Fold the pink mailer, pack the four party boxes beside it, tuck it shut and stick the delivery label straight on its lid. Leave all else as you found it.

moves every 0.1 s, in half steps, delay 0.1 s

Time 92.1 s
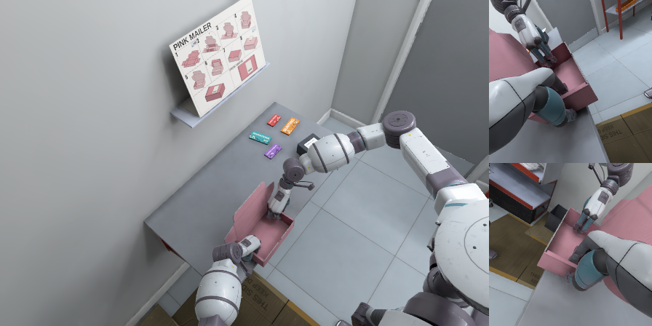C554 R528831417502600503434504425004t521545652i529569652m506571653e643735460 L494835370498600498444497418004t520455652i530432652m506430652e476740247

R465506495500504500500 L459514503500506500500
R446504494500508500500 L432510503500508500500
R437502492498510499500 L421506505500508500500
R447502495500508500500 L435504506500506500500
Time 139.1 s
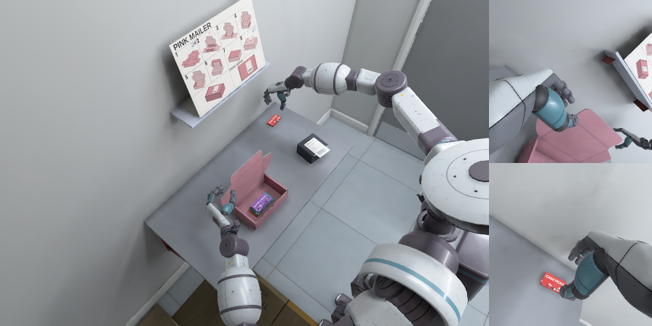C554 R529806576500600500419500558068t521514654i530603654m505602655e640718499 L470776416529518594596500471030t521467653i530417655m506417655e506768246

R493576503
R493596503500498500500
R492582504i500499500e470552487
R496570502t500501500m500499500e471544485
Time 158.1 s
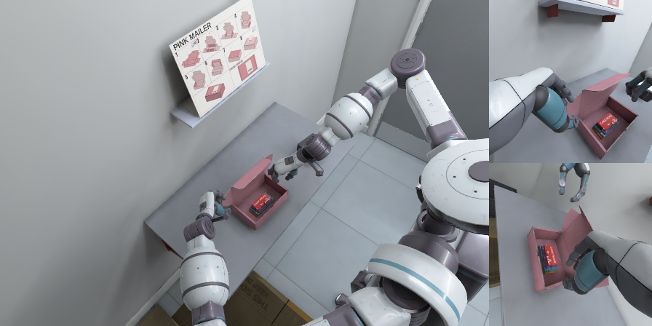C554 R532798448493599515401496485029t521533653i530583655m505583654e648691499 L468784404542584533545513411036t521470653i530414655m506413655e488728254

R513484531507460500500t500499500m500502500 L498504499493542524500
R503488519504474501500m500501500 L498502499497526515500
R502494514503482500500 L497502498499520512500
R502494514502484501500e481454479 L497500500500518510500
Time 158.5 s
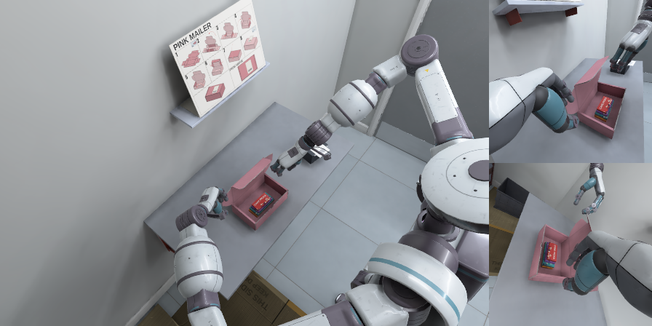C554 R535794455487598518410496457032t521532653i530584655m505584654e650676495 L468784404534592518514514402037t521471653i530414655m506413655e485729261

R502494514503484502500e492472487 L499500502500516510500
R504494515503484502500e502484494 L500502503500516510500
R504494515504484501500e509500501 L500500503500518510500
R501496516503484502500t500499500i500501500m500501500e519524511 L499502502500520510500i500499500
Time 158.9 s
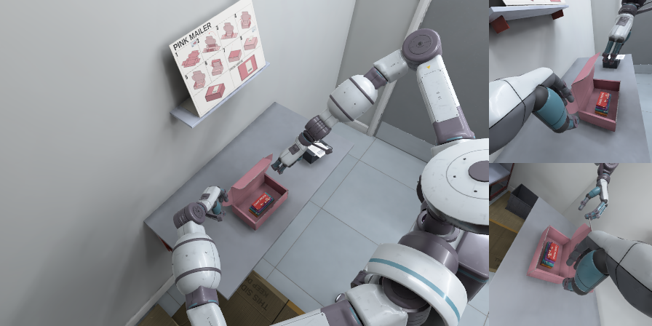C554 R535792458483597518416495446032t521532653i530584655m505585654e649669493 L467784404529595514500515401037t521471653i530414655m506413655e484730264

R499492516505478503500 L499500502504524512500
R498490520505472506500 L499500502506528516500
R503494527505470506500 L498502503506530516500
R502490528504470508500i499501500 L498498506507532517500
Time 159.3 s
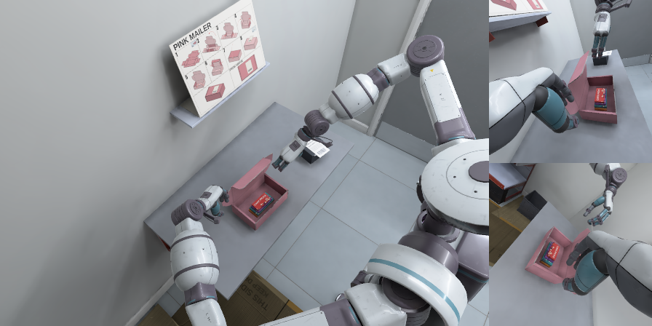C554 R535791462478596518427496432034t521531653i530585655m505585654e658682498 L466785403521597512479516403037t521471653i530413655m506413655e484732267

R497490529505464511500t500499500 L495500504511538520500
R493492531506454512500i500501500 L492502501517548521500e496510524
R488490538507448515500m500501500 L492502504523554523500
R483488545506442519500e497564505 L488500506528560527500
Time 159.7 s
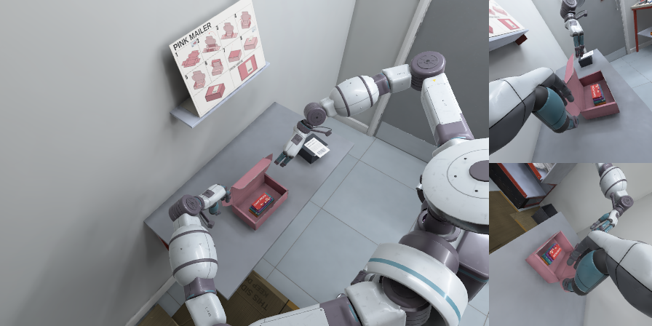C554 R535788468467593514449495414035t521531653i530586655m505585654e667701502 L465785405511598516450519416037t521471653i530413655m506413655e483734272

R480492549507438522500t501499500i500501500e479554502 L487502508532564527500
R476492549507436525500e461546500 L486502510533566526500
R472494547507436525500t500499500m500501500e448538498 L484502509533566526500
R471494545508438523500t500499500e435530496 L484502509532568527500
